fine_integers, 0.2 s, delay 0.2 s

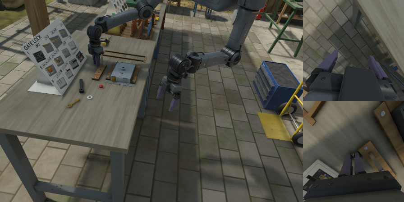R 554 -362 22, 0 0 -100, -34 94 0, 12. L 440 252 108, 18 0 -98, 0 -100 0, 94. Base. Camera 970 837 761, -46 -61 -64, -84 54 10
55440,-36231,2155,5385,-30944,6,1225,44010,25238,10764,31268,7,2763,9400,0,0,0

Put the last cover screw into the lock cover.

55532,-36203,1255,5374,-30984,0,25,44040,25266,10777,31270,7,2767,9400,11,18,2
